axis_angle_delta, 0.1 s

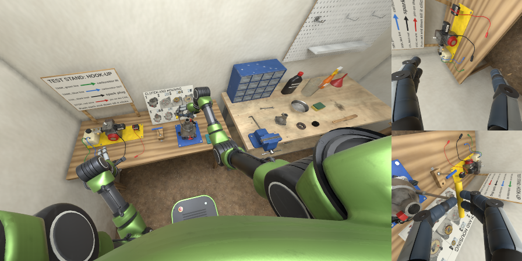R 668 -26 1143, 21 78 -59, 15 57 81, 5, tips 0 -8 144, 12 14 146, -12 14 146. L 426 385 1147, 69 33 -65, -58 -28 -76, 126, tips 0 75 145, 12 -74 147, -12 -74 147. Base. Head -12 58. Camera 101 -14 1834, 52 -11 -85, -21 -98 0

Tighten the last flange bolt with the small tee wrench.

right position: -0.1 0.0 -0.2; rotation: -0.56 0.80 -0.21 0.3; gripper: 0.2; thumb: 0.0 0.0 0.1; index: 0.0 -0.2 0.0; middle: 0.0 -0.3 -0.1
left position: 0.0 0.0 0.0; rotation: -0.96 -0.24 0.12 0.1
base: 0.0 0.0 0.0
